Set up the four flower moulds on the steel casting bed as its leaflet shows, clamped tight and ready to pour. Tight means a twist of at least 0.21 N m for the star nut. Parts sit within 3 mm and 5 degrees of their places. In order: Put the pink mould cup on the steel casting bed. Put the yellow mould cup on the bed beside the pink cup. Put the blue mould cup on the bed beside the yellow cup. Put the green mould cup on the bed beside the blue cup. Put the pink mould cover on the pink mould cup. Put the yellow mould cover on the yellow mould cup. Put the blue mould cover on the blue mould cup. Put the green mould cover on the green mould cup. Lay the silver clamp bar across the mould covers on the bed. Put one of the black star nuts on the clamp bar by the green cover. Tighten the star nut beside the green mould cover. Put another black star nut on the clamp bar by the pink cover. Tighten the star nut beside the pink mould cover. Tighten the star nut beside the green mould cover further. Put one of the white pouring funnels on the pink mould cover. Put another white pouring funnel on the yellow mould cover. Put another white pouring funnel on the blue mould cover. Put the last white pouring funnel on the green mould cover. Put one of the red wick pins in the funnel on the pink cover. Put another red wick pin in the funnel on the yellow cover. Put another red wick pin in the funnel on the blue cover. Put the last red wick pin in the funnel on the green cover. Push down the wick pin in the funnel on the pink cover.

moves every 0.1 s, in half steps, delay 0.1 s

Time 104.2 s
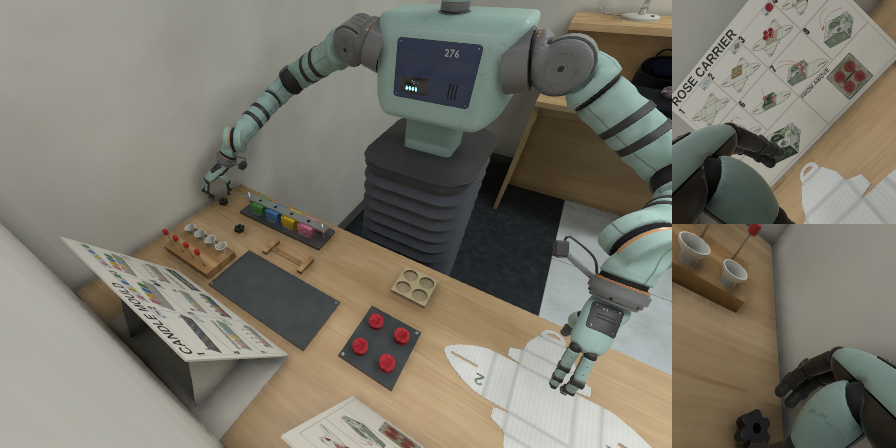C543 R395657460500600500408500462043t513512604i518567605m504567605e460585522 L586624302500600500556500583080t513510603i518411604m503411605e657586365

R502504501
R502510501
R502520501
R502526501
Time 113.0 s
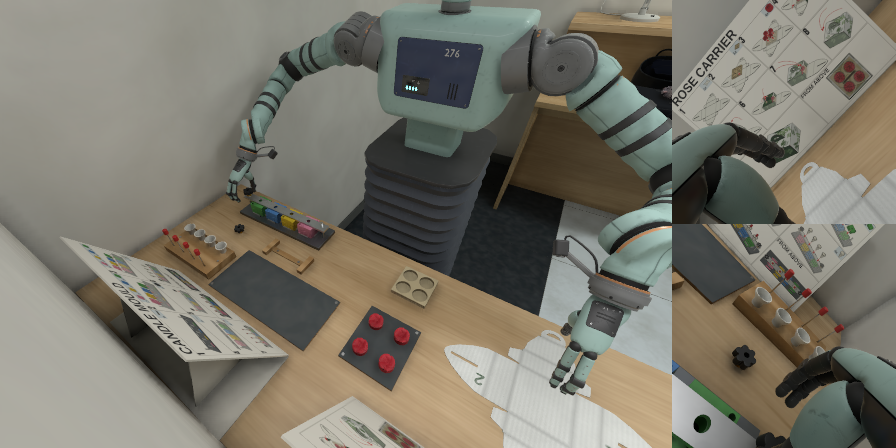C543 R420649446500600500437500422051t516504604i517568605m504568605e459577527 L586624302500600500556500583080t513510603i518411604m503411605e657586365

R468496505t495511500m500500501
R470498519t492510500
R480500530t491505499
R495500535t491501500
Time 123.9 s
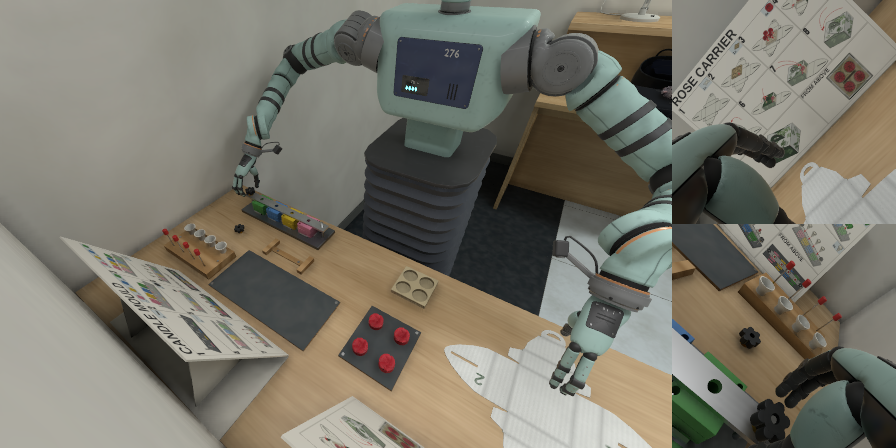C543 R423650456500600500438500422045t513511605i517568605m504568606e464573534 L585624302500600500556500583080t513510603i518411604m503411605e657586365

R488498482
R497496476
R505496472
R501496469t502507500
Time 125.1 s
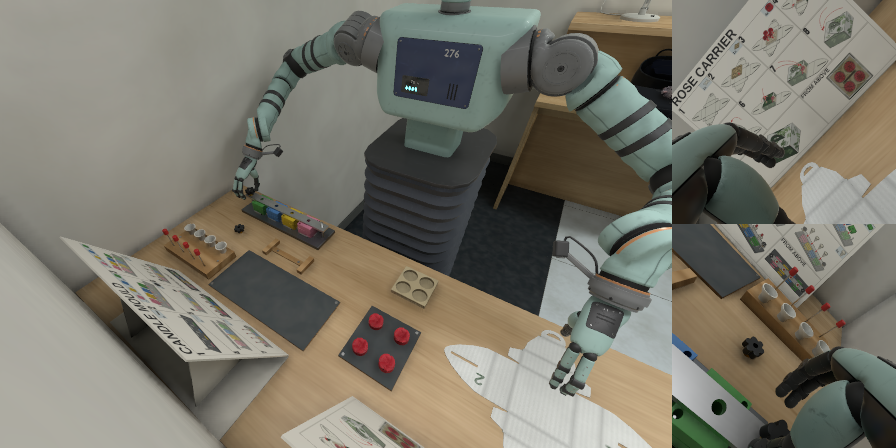C543 R424650455500600500438500422043t514513604i517568605m504568606e464573534 L586624302500600500556500583080t513510603i518411604m503411605e657586365

hold
Rt499499500
hold
R502494501
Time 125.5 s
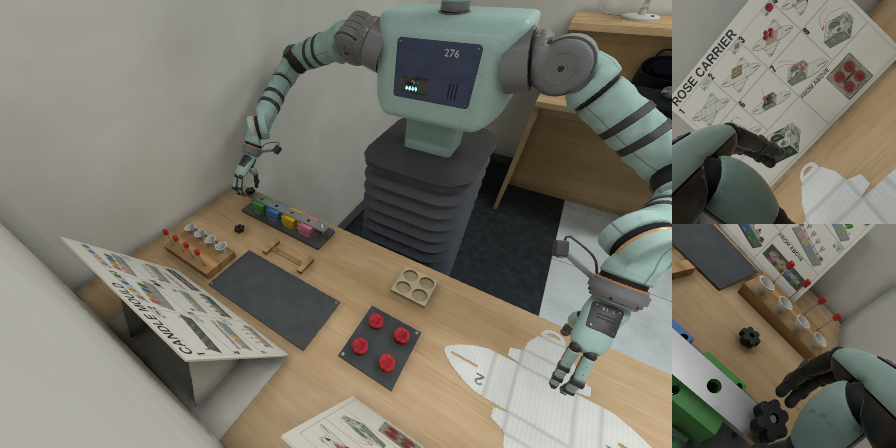C543 R423650456500600500438500422044t513511604i517568605m504568606e464572534 L585624302500600500556500583080t513510603i518411604m503411605e657586365

R502484501
R501472498
R499458487500498500500
R496452471500494500500
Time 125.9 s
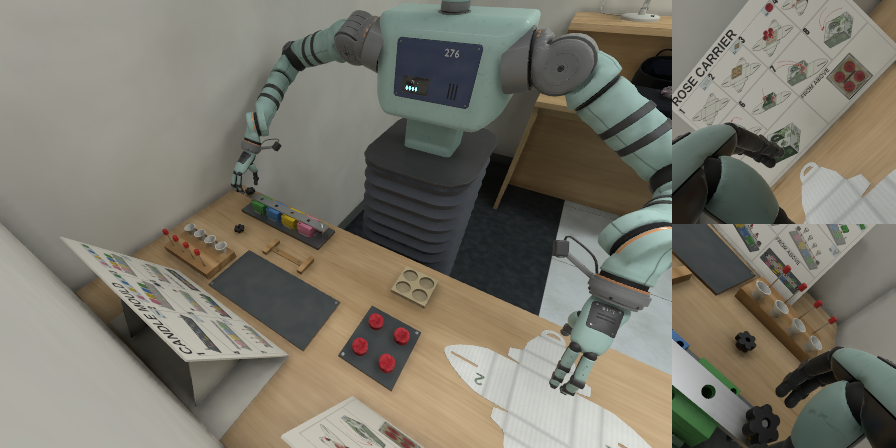C543 R423645455500600500438500422044t513511604i517568605m504568606e462568534 L586624302500600500556500583080t513510603i518411604m503411605e657586365

R492478444500488500500
R487510419500484500500
R483526407500482500500
R485534405500480500500
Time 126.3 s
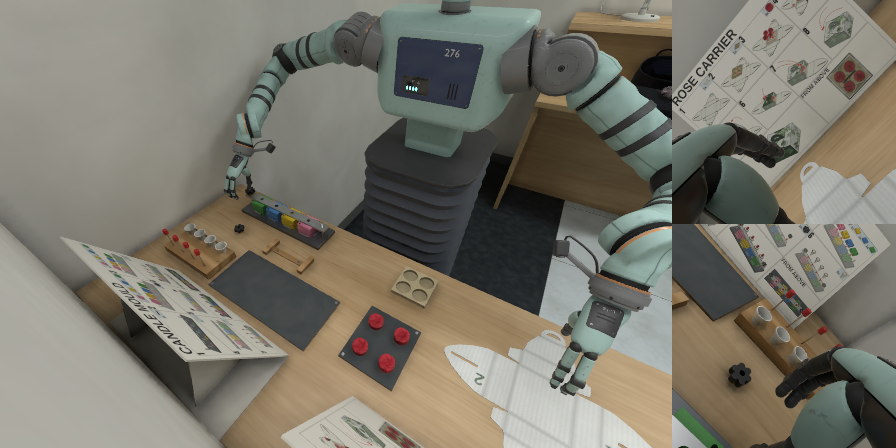C543 R420645439500600500447500415044t513511604i517568605m504568606e454573523 L586624302500600500556500583080t513510603i518411604m503411605e657586365

R488542417500482500500
R492546434500486500500
R497538462
R502528487499498502500
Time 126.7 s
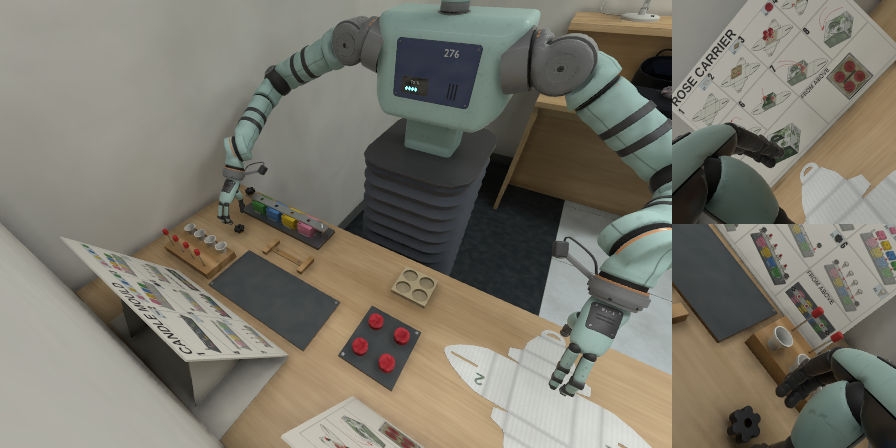C543 R418655425501600501456501410044t513511604i517568605m504568606e451583509 L585624302501600500556499583080t513510603i518411604m503411605e657586365

R503516499
hold
hold
hold
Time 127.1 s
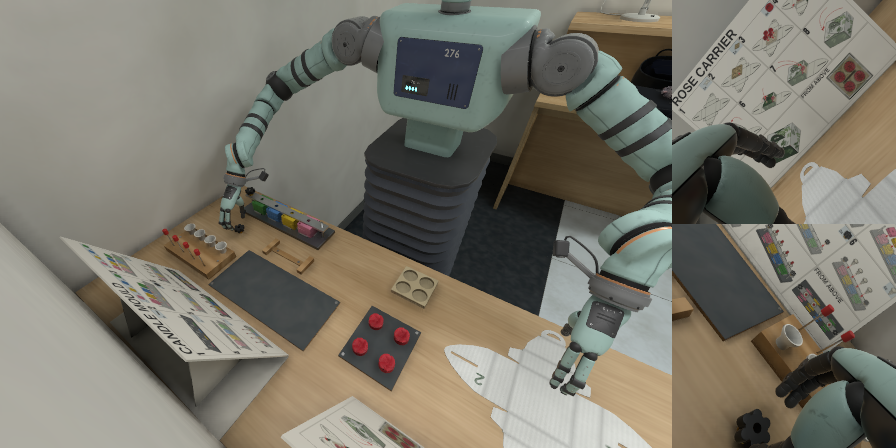C543 R418657424500600500456500410044t513511604i517568605m504568606e452585509 L586624302500600500556500583080t513510603i518411604m503411605e657586365

R499504502
R501510503
R503518502
R503526502
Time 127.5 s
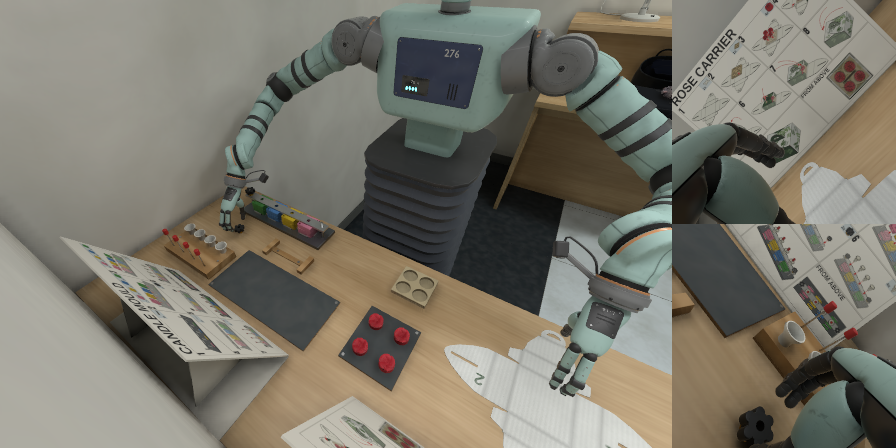C543 R418660424500600500456500410044t513511604i517568605m504568606e452587508 L585624302500600500556500583080t513510603i518411604m503411605e657586365

R502522501
R500514500
hold
hold
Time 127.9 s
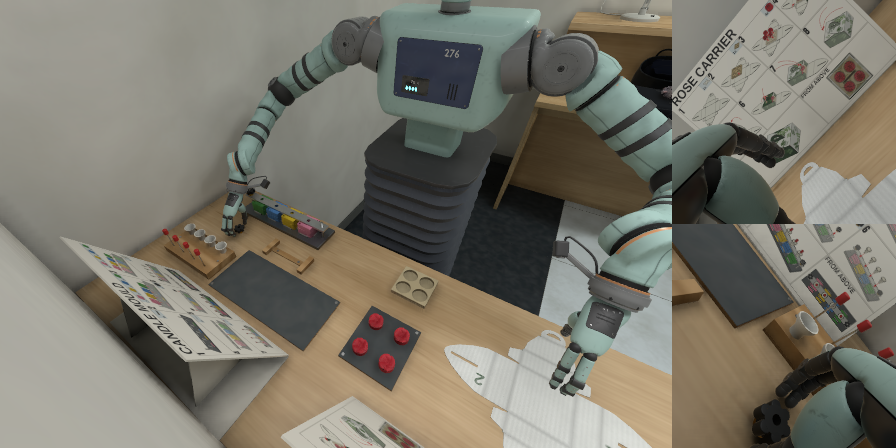C543 R418664424500600500456500410044t513511604i517568605m504568606e453589506 L585624302500600500556500583080t513510603i518411604m503411605e657586365

R501498503t500503500i500497500m500497499
Rt500509500i500492500m500491499
Rt500506501m500494500
R502496501t501509500m500498500
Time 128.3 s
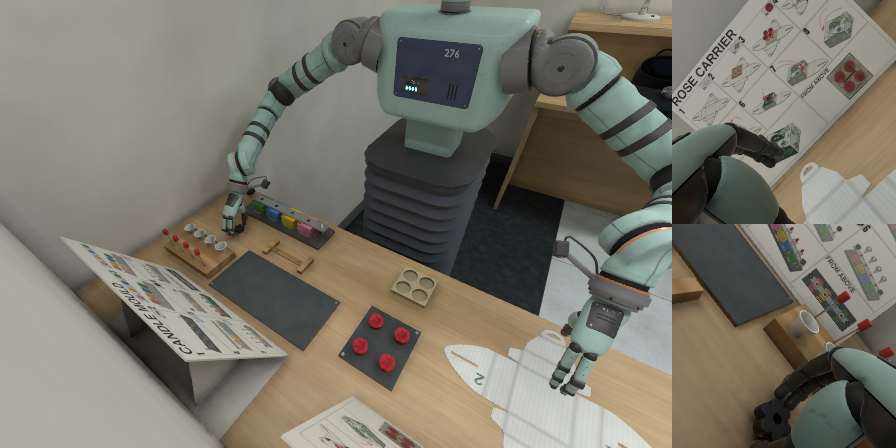C543 R418665424500600500456500410032t513517604i517562605m504561605e453589506 L586624302500600500556500583080t513510603i518411604m503411605e657586365

Rt500500501i500499500m500499500
Rt500504500i500496500m500495500
Rt500504500m500495500
Ri500496500m500496500
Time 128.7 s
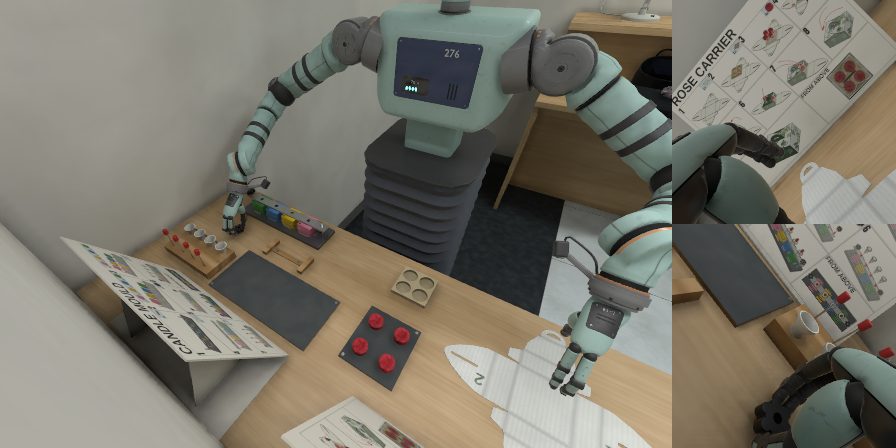C543 R418664424500600500456500410026t513520605i517559605m504558605e453589506 L585624302500600500556500583080t513510603i518411604m503411605e657586365

Rt501511497i500495499m500498499
Rt502523492i500488496m500494497
R502496501t503530488i500482494m500491496
R502486501t502527490
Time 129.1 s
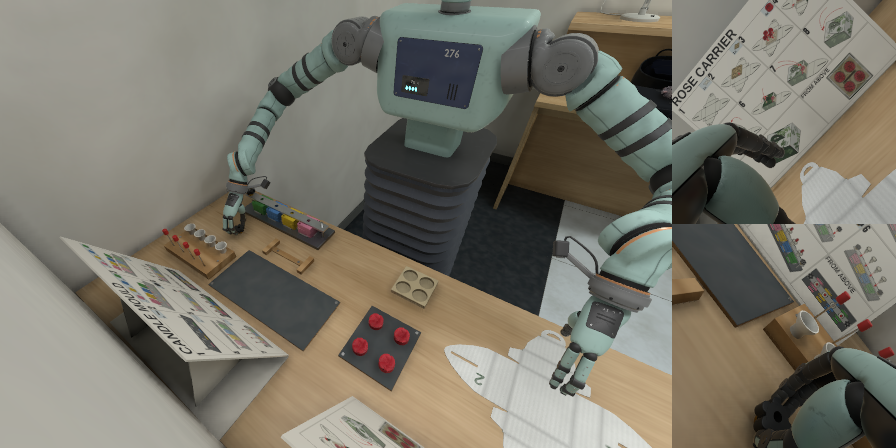C543 R418664424500600500456500410022t513523604i518558605m503558605e453589506 L586624302500600500556500583080t513510603i518411604m503411605e657586365

R502470501t503527489i499481493m500490496
R507448500498498499500t503526490i499482494m500490497
R518432498498496499500t503524491i499483495m501491498e493470522
R547440495500490500500t503520493i499486496m501494499
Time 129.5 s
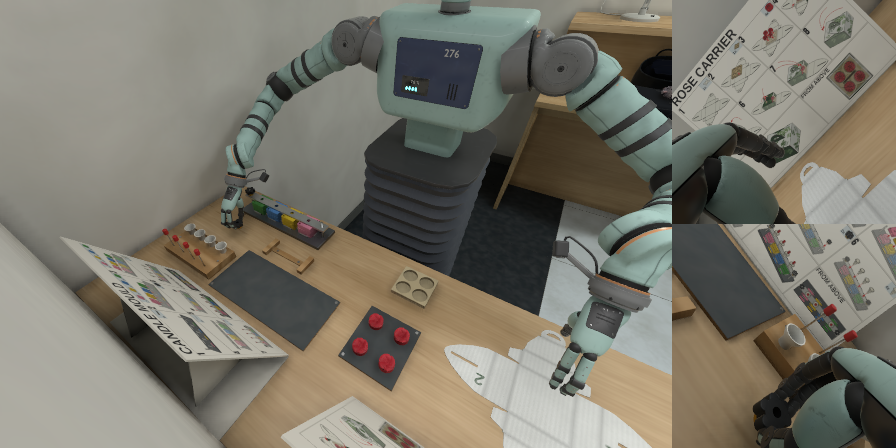C543 R420654424500600500457500410017t512525604i519557605m503554604e452584510 L585624302500600500556500583080t513510603i518411604m503411605e657586365

R574458490500484500500t503516494i498488496m501498499
R594472486500480500500t502512496i498490497m500499499
R602482485501478498500t502508498i499493498m500501500
R605488484501478498500t501506498i499493498
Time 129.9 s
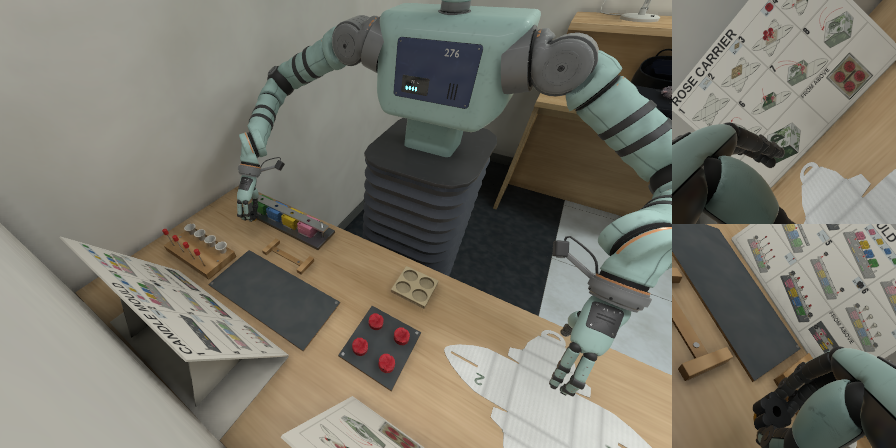C543 R438648421500600500470500405019t513525604i518558605m503555604e453583513 L586624302500600500556500583080t513510603i518411604m503411605e657586365

R603488483498478499500
R602488485498478499500t502509498i499491498
R604488486501476498500t502513497i499488497m501498500
R605486484501476498500t502516495i499485496m501497499
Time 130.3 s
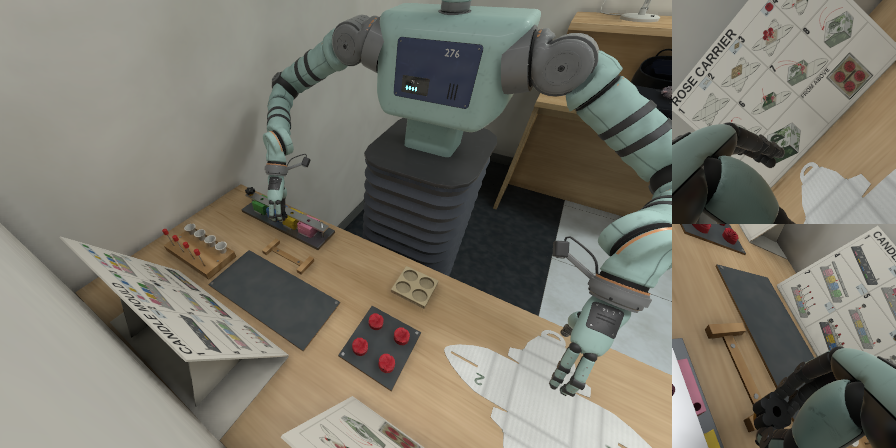C543 R461646417499600500487500401019t513525604i518558605m503555604e456589513 L586624302500600500556500583080t513510603i518411604m503411605e657586365

R602486485499478497500
R591488487498480499500t502513496i498488497m500498499
R578490488500482500500t502511497i498490498m500499500
R553498493501488498500t502510497i498491497m501500500
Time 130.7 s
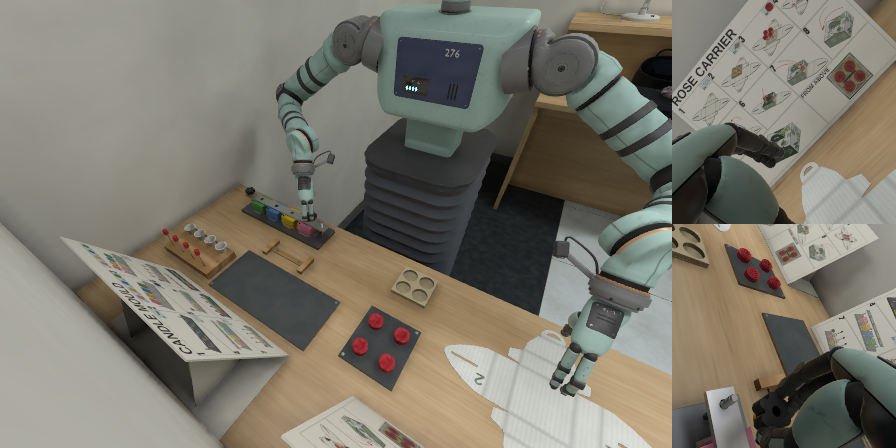C543 R481644414499600500502500400019t513525604i518558605m503554604e459596508 L586624302500600500556500583080t513510603i518411604m503411605e657586365

R528504497499494497500t501509497m501500500
R513504499t501507498i499492498m501501500
hold
Rt501511497i499489497m500499500
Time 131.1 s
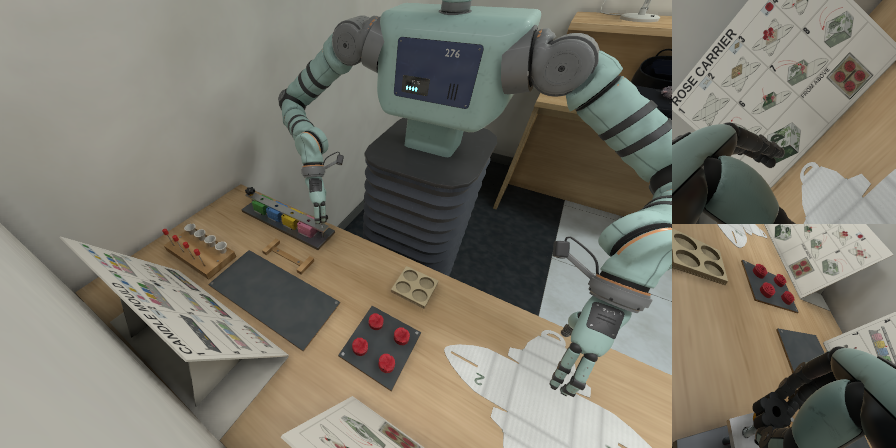C543 R485645413501600500505500400020t513525604i518559605m503555604e460598507 L586624302500600500556500583080t513510603i518411604m503411605e657586365

Rt501512496i499487496
hold
Ri499489497
hold
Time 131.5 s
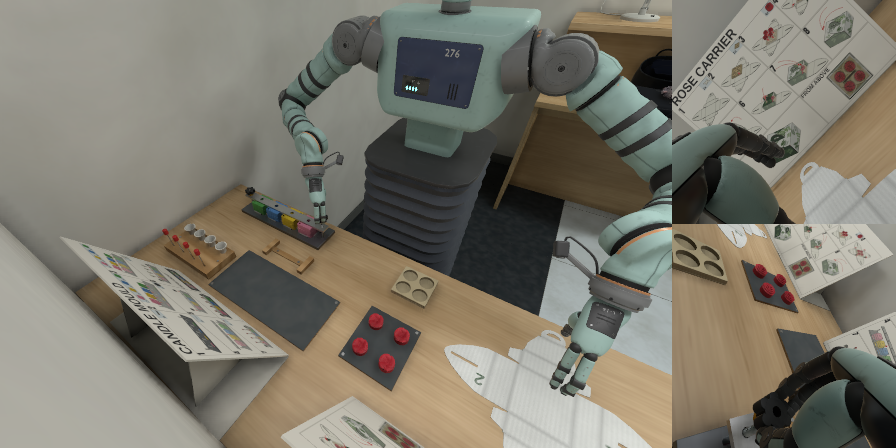C543 R485645413501600500504500400019t513525604i518558605m503554604e460598507 L586624302500600500556500583080t513510603i518411604m503411605e657586365

R499498504
hold
hold
hold
R497500505496500499500
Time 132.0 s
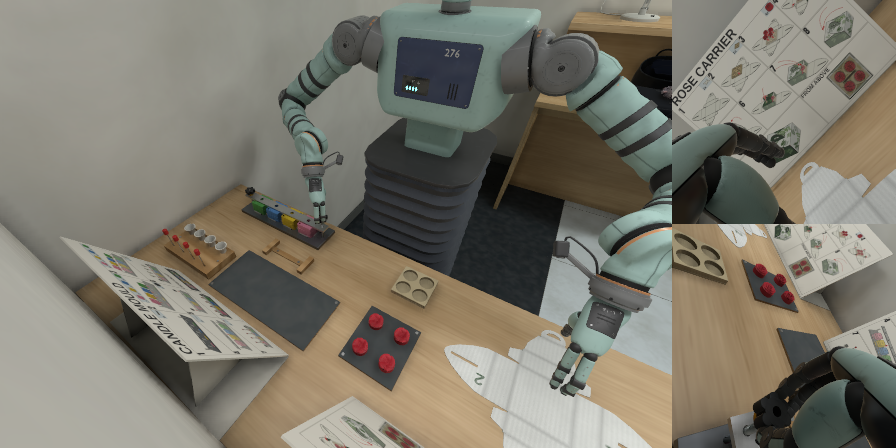C543 R485645414501600500504500400019t513525604i518558605m503554604e460598507 L586624302500600500556500583080t513510603i518411604m503411605e657586365

R493504507489500498500
R496508507
R498510506496500499500
R501512503
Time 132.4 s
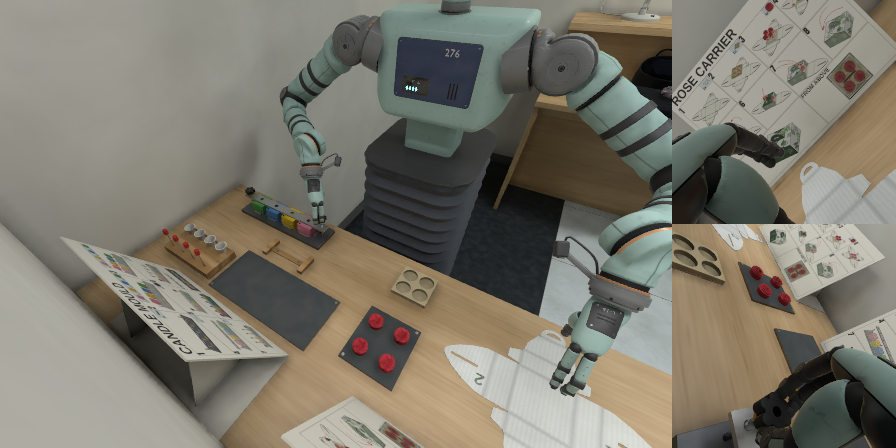C543 R484647414502600494504494400019t513525604i518558605m503554604e462597510 L586624302500600500556500583080t513510603i518411604m503411605e657586365

R501512503
R501510503
R501508503502502501500
R502504501506514502500
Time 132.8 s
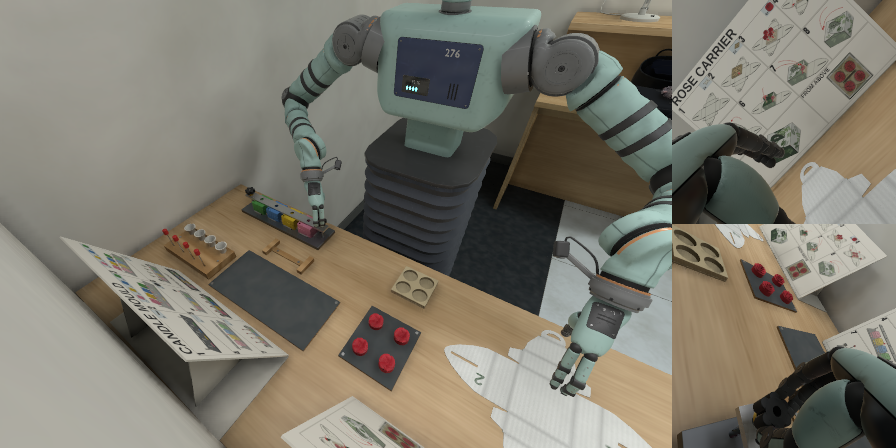C543 R484650414502600495504495400019t513525603i518559605m503555604e463598511 L586624302500600500556500583080t513510603i518411604m503411605e657586365

R502500501511530502500
R502500501509546501500t501512497i499487496m501498499
R501500503504560501500
R501500503502566501500t502513496
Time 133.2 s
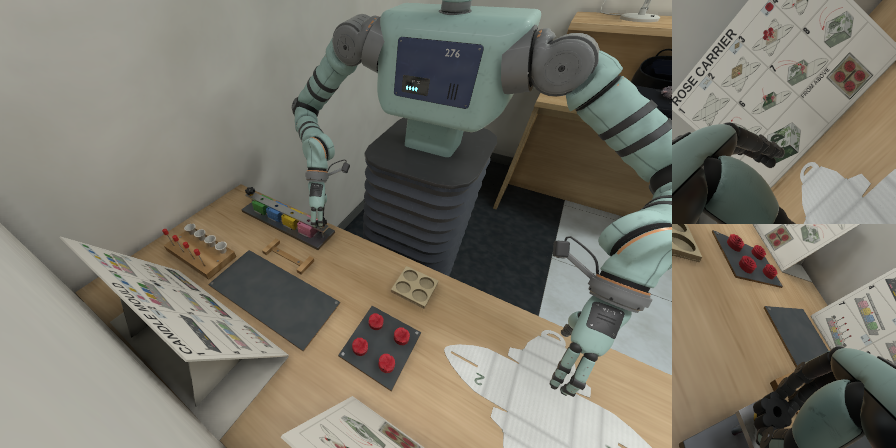C543 R484650414501600500472500404019t512525604i518558605m503554604e475608510 L586624302500600500556500583080t513510603i518411604m503411605e657586365

R501500503502564501500
R499500504500552500500i498488497m501499500
R498500503499538502500
R498500503501522503500
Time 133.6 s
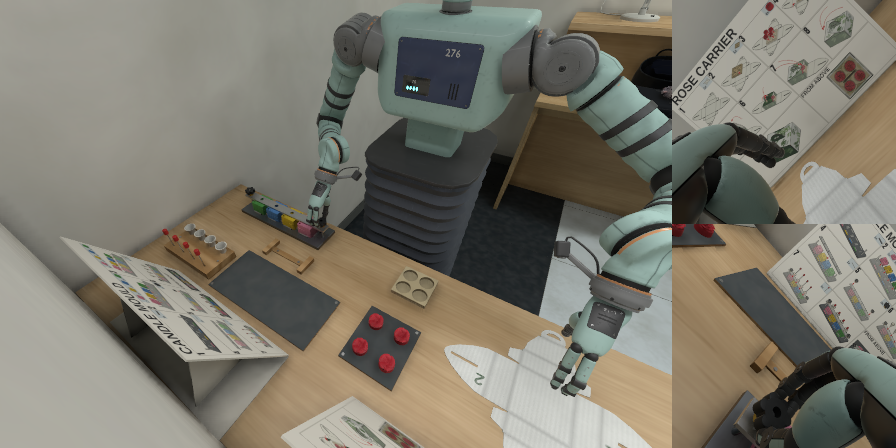C543 R485650415500600499438500422019t513525604i518558605m504554604e494618507 L586624302500600500556500583080t513510603i518411604m503411605e657586365

R498500503502508501500
hold
Rt502512497i499488497m500499500
hold
hold
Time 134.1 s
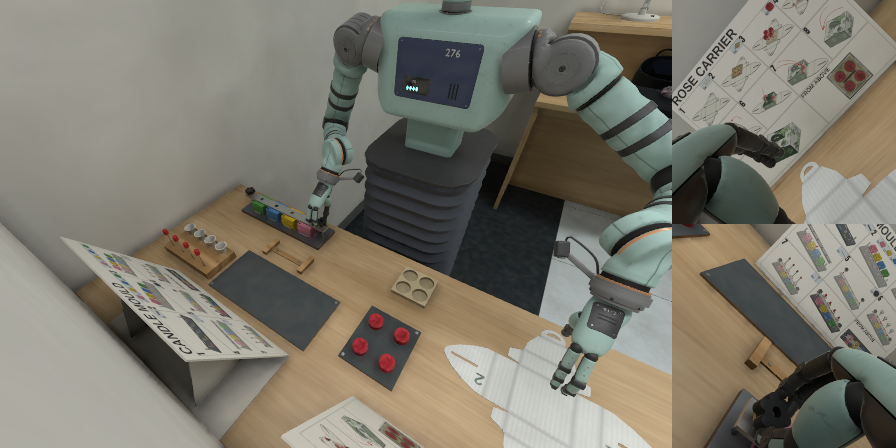C543 R485650415500600500435500424019t513525604i518558605m503554604e496618506 L586624302500600500556500583080t513510603i518411604m503411605e657586365

Ri498489497m501500500
Rt502511497i498490497
Rt502510497
hold
hold
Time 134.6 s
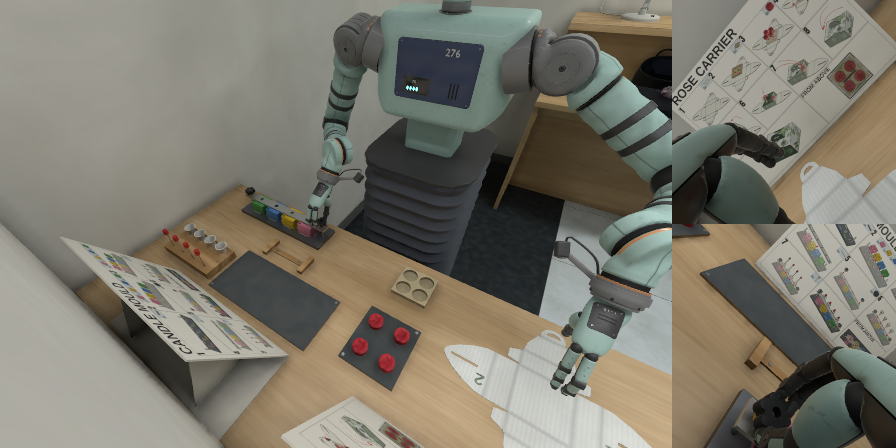C543 R484650415500600500435500424019t513524604i518558605m504554604e496618506 L586624302500600500556500583080t513510603i518411604m503411605e657586365

Rt501512497
Ri499489497
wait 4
Rt501510497i499490497
Rt501509498i499492498
Rt500504499i499496499
Rt500499500i500501500m500501500
Rt500499500i500501500
Rt500498500i500502500m500502500
R499500502t500498500i500502500m500503500
Rt500495500i500504500m500506501
Rt499489500i499510500m500513501
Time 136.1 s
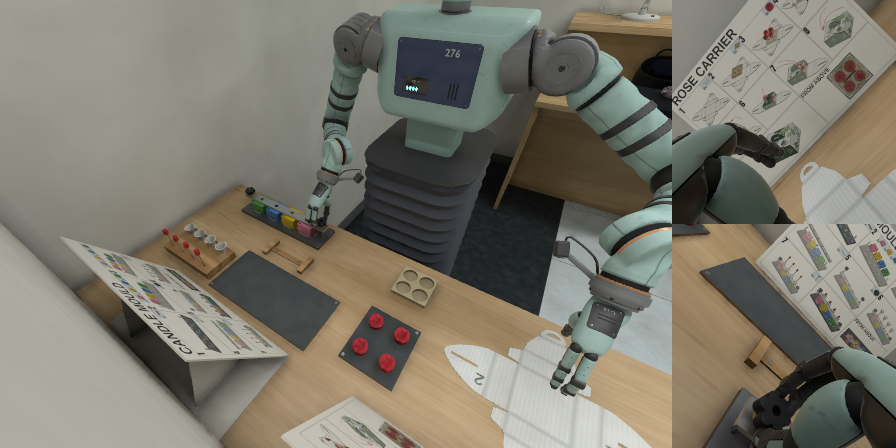C543 R484650415500600500435500424025t514522604i518561605m504557604e496618506 L586624302500600500556500583080t513510603i518411604m503411605e657586365

Ri499508500
Ri500504500m500507500
Ri500499500
hold
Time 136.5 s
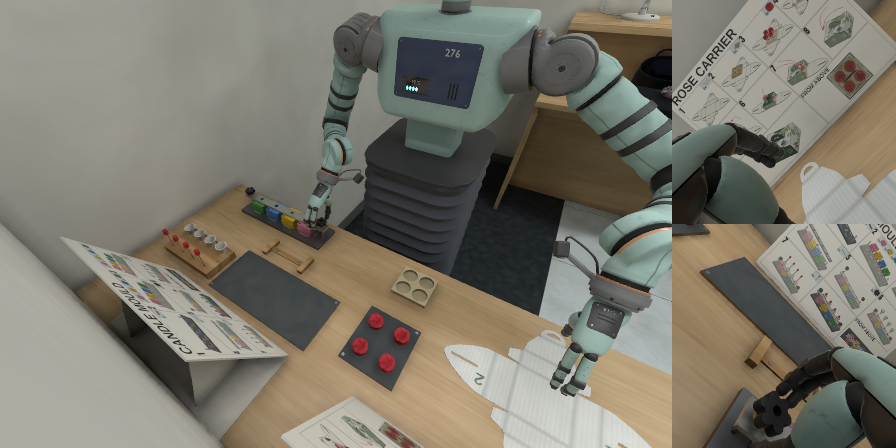C543 R484650415500600500435500424044t513512604i518569605m503568605e496618506 L586624302500600500556500583080t513510603i518411604m503411605e657586365

hold
R498494484
R496490466
R492490458
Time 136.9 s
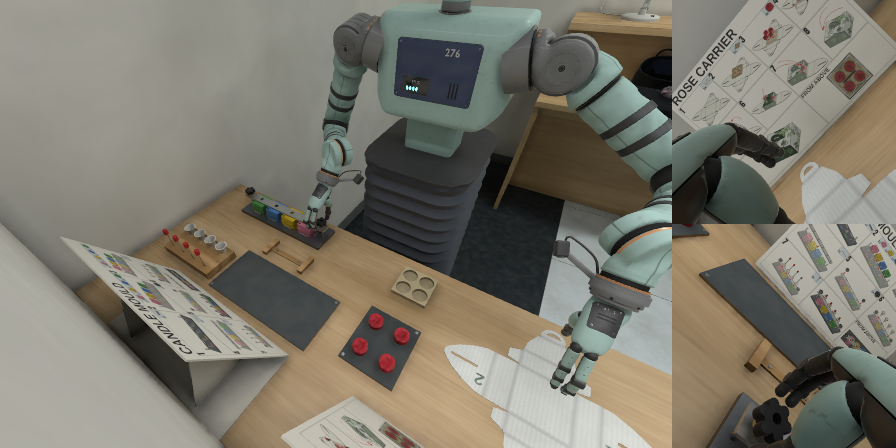C543 R484650411500600500435500424046t512510604i518568605m503568605e496620502 L586624302500600500556500583080t513510603i518411604m503411605e657586365

R486494459
R478496468t501507500
R470496484t499510500
R466498504t497511500
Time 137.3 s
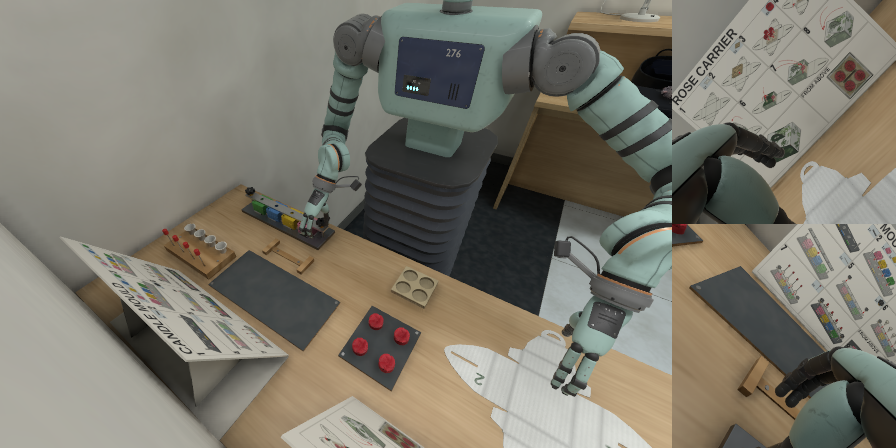C543 R481649404500600500435500424050t518505604i518568605m503568605e494621495 L586624302500600500556500583080t513510603i518411604m503411605e657586365

R466498518t493511499
R478498529t491506499
R493500536t491502499
R509500533t493497500
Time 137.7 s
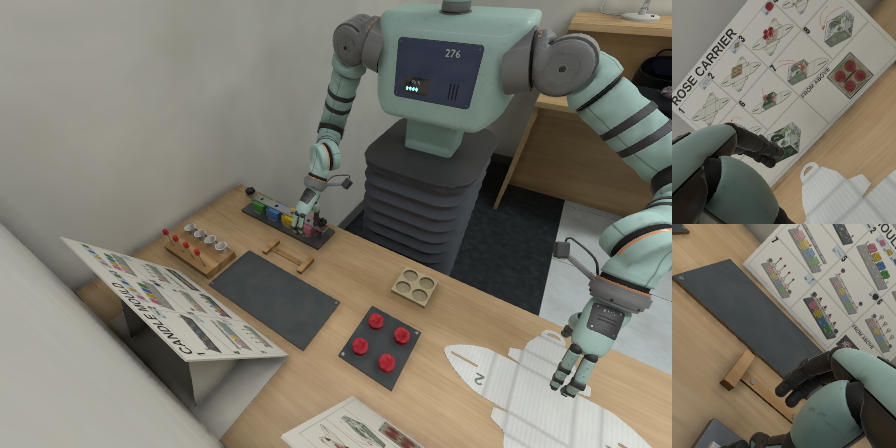C543 R476649409500600500435500424035t512520603i518568605m503568605e492619500 L585624302500600500556500583080t513510603i518411604m503411605e657586365

R522498525t496494501
R528498512t499492501
R532498500t502493501
R528498487t505492501e509506487
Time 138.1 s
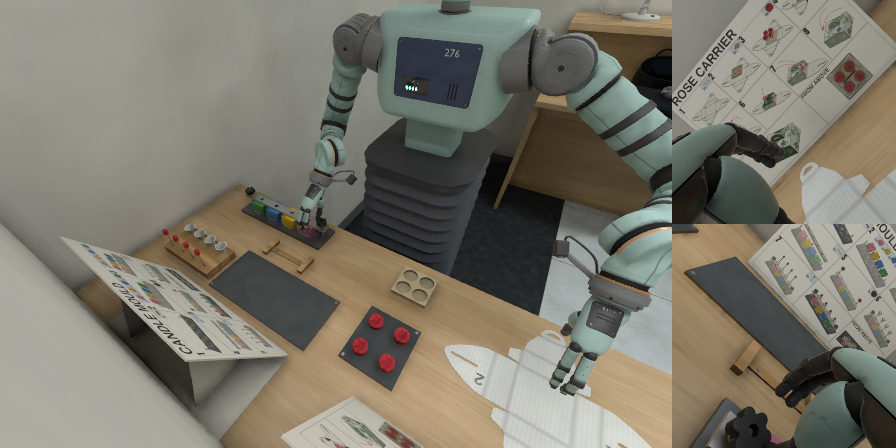C543 R481649412500600500435500424041t504514603i518568605m503568605e495620502 L586624302500600500556500583080t513510603i518411604m503411605e657586365

R520498477t509494501e504508476
R506498470t511498501
R492498468t512503501
R480498477t509508501
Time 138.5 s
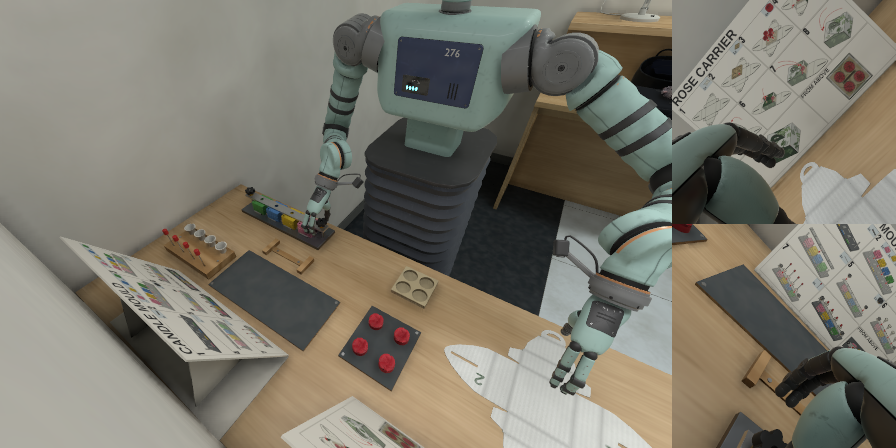C543 R483649406500600500435500424054t513501604i518568605m503568605e496621497 L586624302500600500556500583080t513510603i518411604m503411605e657586365

R470498487t505511501
R467498502t500512500
R469498518t498512500
R479498527t493508500
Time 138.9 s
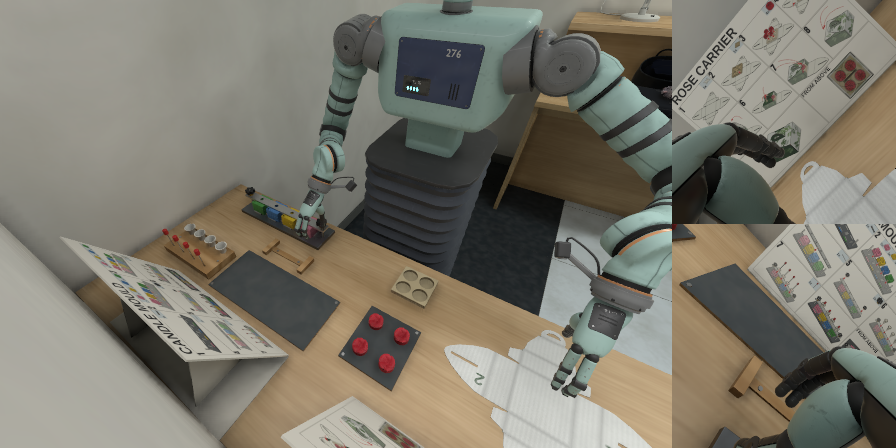C543 R478649405500600500435500424042t522514604i518568605m503568605e492620497 L586624301500600500556500583080t513510603i518411604m503411605e657586365

R491500535t491503500
R506500533t490498500
R520500528t491492500
R529500515t494488501
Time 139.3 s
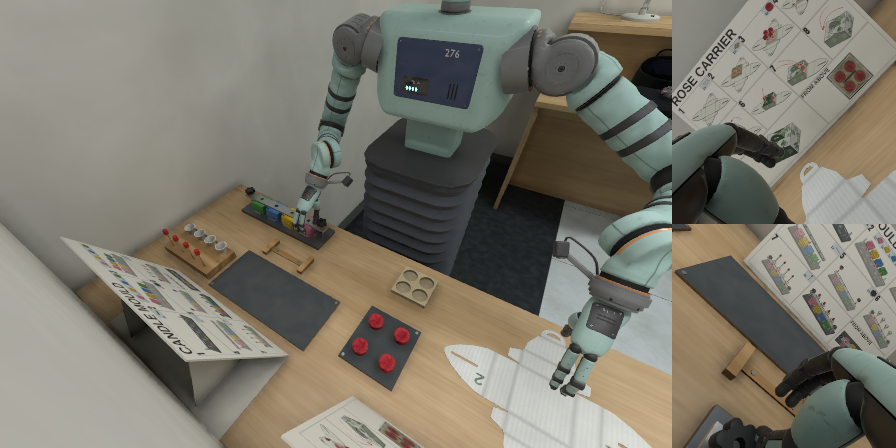C543 R478649411500600500435500424032t511524603i518568605m503568605e493619502 L585624302500600500556500583080t513510603i518411604m503411605e657586365

R533500501t498485501
R531498487t503485502
R523498477t507488501e505508475
R509498470t510494501
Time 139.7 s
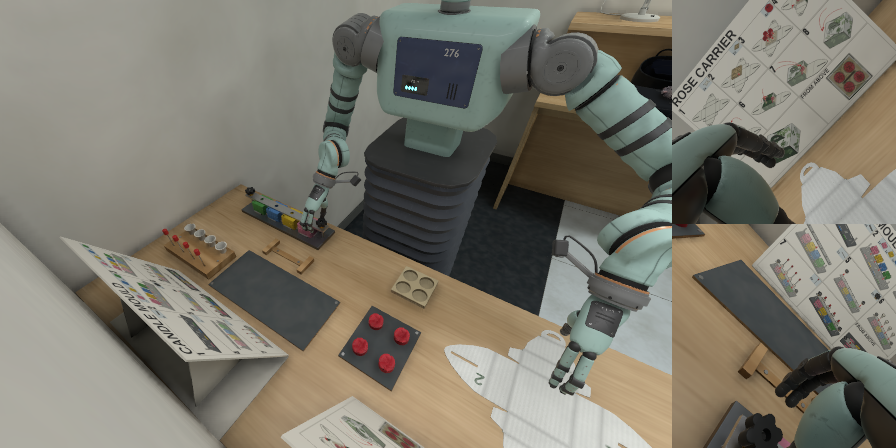C543 R483650410500600500435500424050t504505604i518568605m503568605e496620500 L586624302500600500556500583080t513510603i518411604m503411605e657586365

R494498469t511500501
R480498477t510506501
R470498487t507509500
R467498502t502512500
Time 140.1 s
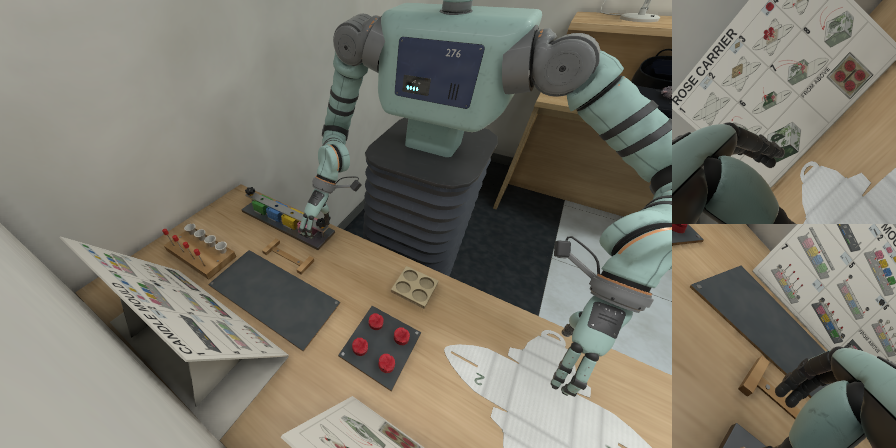C543 R481650404500600500435500424055t520500604i518568605m503568605e494621495 L586624302500600500556500583080t513510603i518411604m503411605e657586365

R469498518t498513500
R478498529t492512500
R488500535t490506500
R504500534t488500501
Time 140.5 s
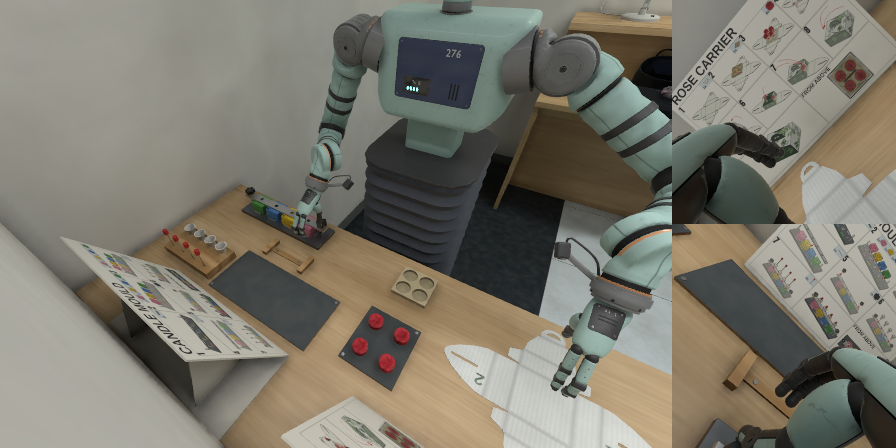C543 R476650408500600500435500424034t523522603i518568605m503568605e492620500 L586624301500600500556499583080t513510603i518411604m503411605e657586365

R519500530t487492502
R529500517t489487502
R534500504t493483502
R532500488t500481502
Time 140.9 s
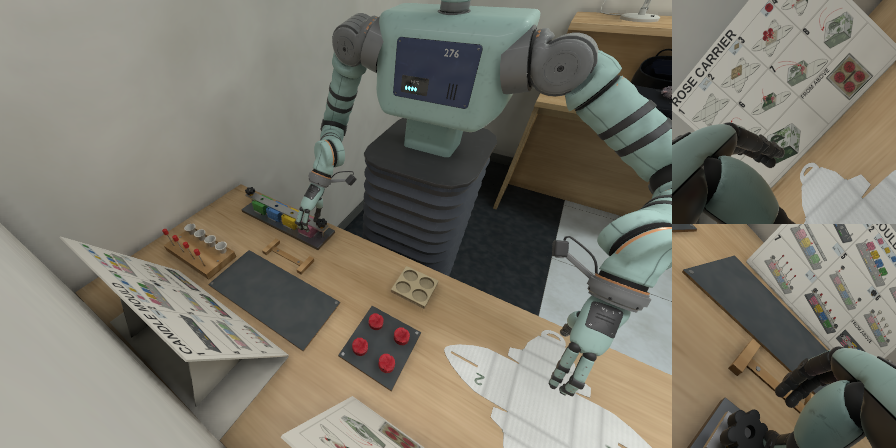C543 R481650412500600500435500424036t503519603i518568605m503568605e496620502 L585624302501600500556500583080t513510603i518411604m503411605e657586365

R524500475t504484501e504508476
R509498470t508491501e496508471
R493498471t511498501
R480498477t513504501
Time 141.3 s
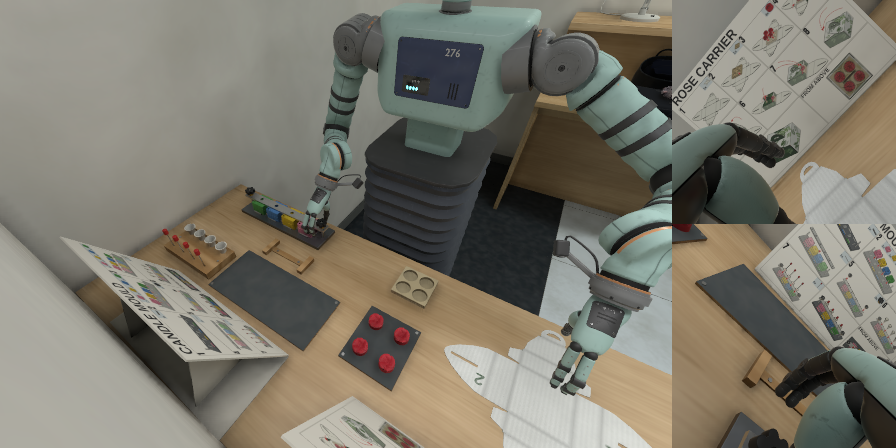C543 R483650407500600501435500424058t507498604i518568605m503568605e496621497 L586624302500600500556500583080t513510603i518411604m503411605e657586365

R470498487t510510501
R466498501t504513500
R467498514t499515500
R475500526t493515500
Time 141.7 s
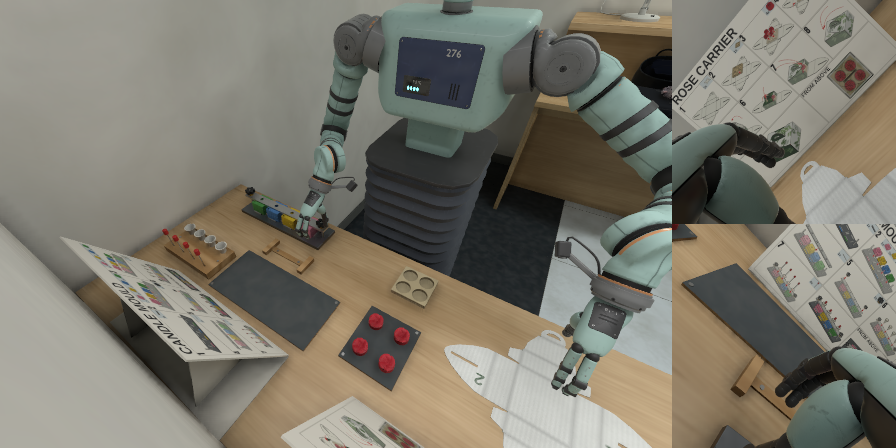C543 R478650405500600500435500424051t528504603i518568605m503568605e493621496 L586624302500600500556500583080t513510603i518411604m503411605e657586365

R486500534t489512500
R503500536t485504501
R516500533t485496502
R528500519t485488502
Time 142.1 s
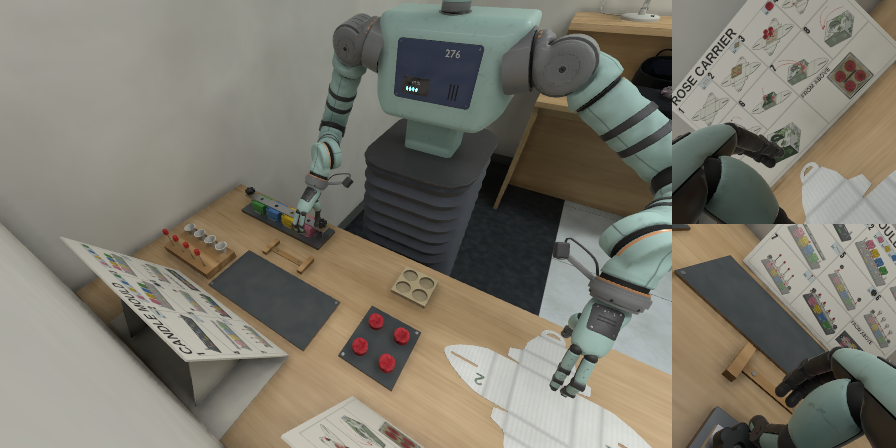C543 R478650411500600500434500424027t516528602i518568605m503568605e494619502 L585624302501600500556499583080t513510603i518411604m503411605e657586365

R534502506t490482502
R534500506t495477503
R530500516t499475503e509496516
R522502515t507480502
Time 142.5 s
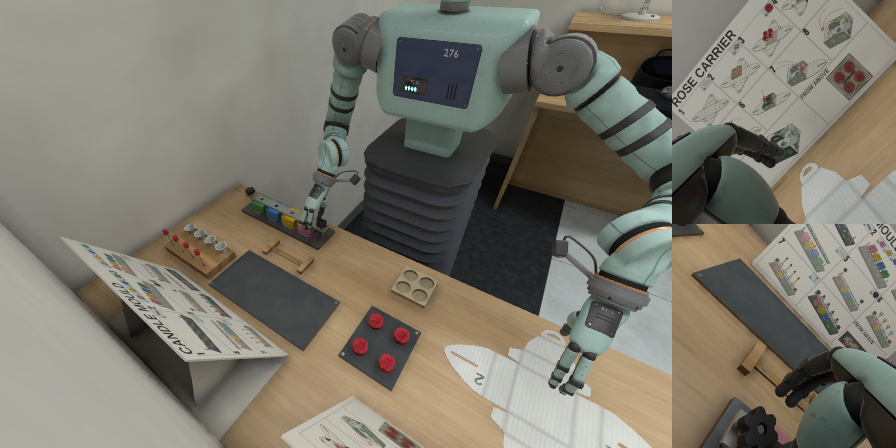C543 R484650413500600500435500424044t504511604i518568605m503568605e497619504 L586624302500600500556500583080t513510603i518411604m503411605e657586365

Rt508494501
Rt507504500
R496498502t505507500
hold
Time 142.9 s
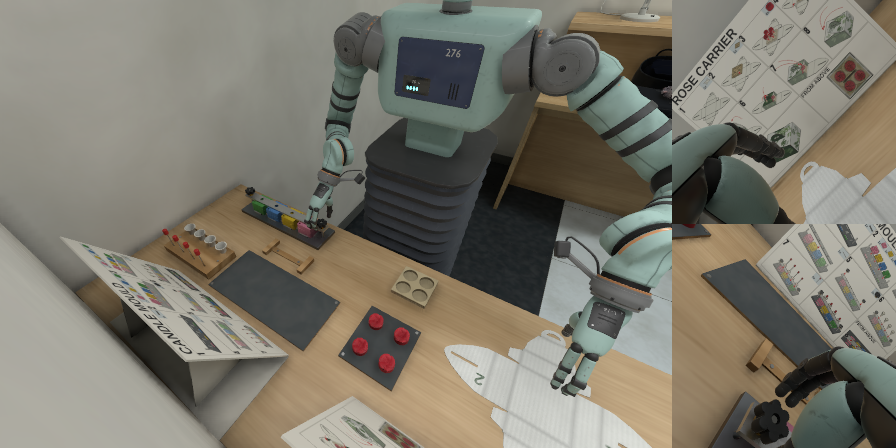C543 R485650414500600500435500424048t511508604i518568605m503568605e498619505 L586624302500600500556500583080t513510603i518411604m503411605e657586365

Rt501503500
R497498498
R488498489
R486498481
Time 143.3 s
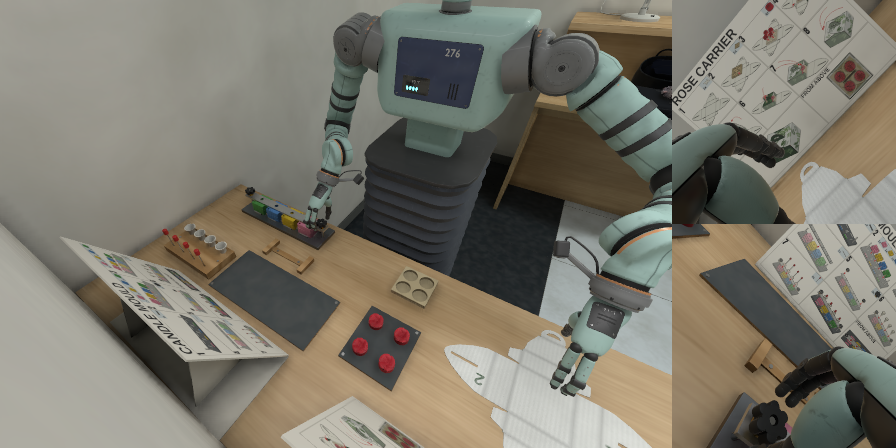C543 R484650412500600500435500424045t512511604i518568605m503568605e497619504 L586624302500600500556500583080t513510603i518411604m503411605e657586365

R497498476
R504498473
R497498472t501506500
R485498475t502509500
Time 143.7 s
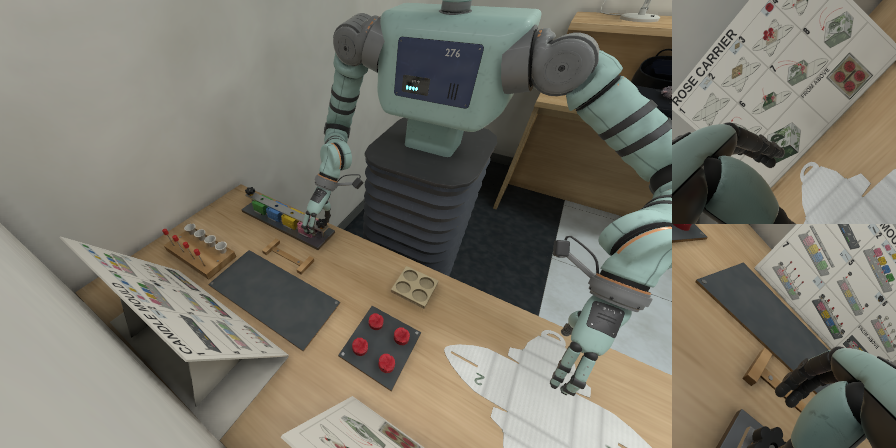C543 R483650407500600500435500424053t512503604i518568605m503568605e497621498 L586624302500600500556500583080t513510603i518411604m503411605e657586365

R473498482t501512500
R462498491t499514500
R452498504t496513500
R455500520t493510499
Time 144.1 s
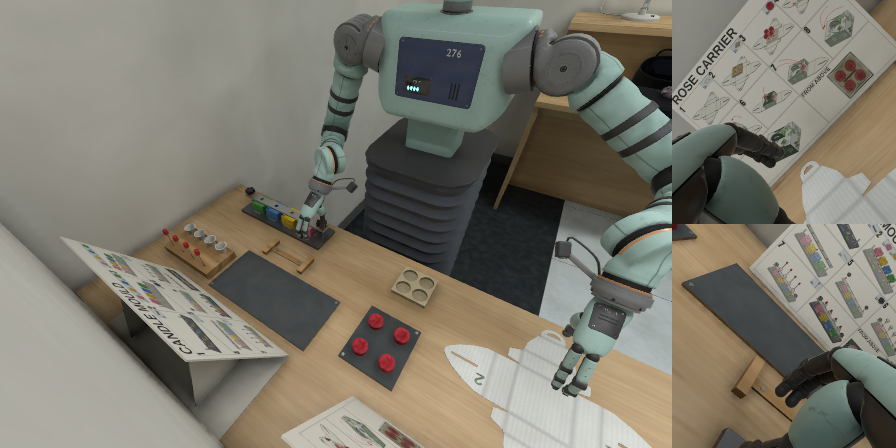C543 R477650404500600500435500424044t521511604i518568605m503568605e493621496 L586624301500600500556500583080t513510603i518411604m503411605e657586365

R473498540e479484539
R501498549t497498500
R526496544t499494500
R543496529t500494501
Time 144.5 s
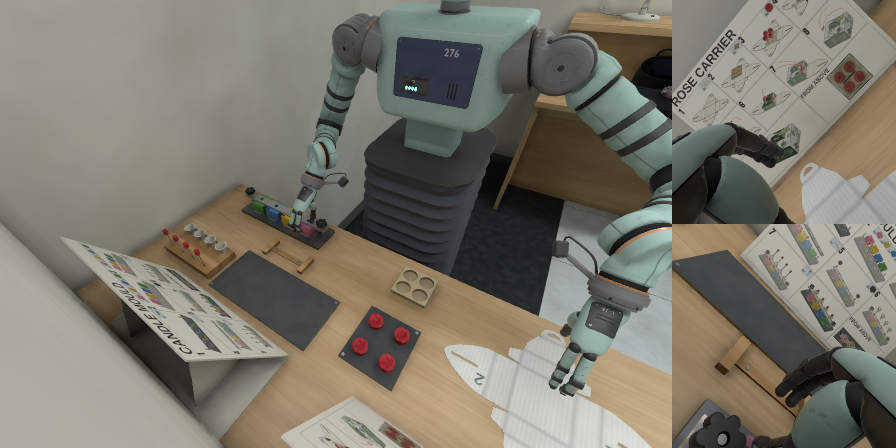C543 R476650413500600500435500424040t512515604i518568605m503568605e492618505 L585624302500600500556500583080t513510603i518411604m503411605e657586365

R552498509
R546498497
R522498496
hold
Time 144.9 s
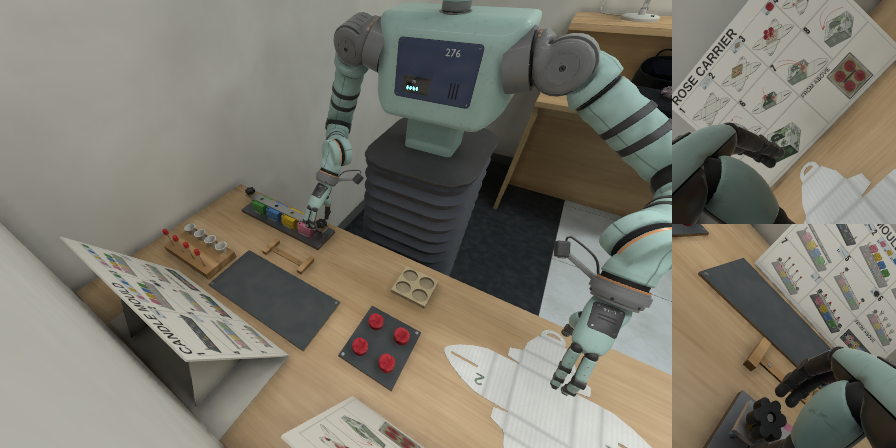C543 R485650414500600500435500424044t512511605i518568605m503568605e499619505 L586624302500600500556500583080t513510603i518411604m503411605e657586365

hold
hold
R501500506500484500500
R503502507500462500500
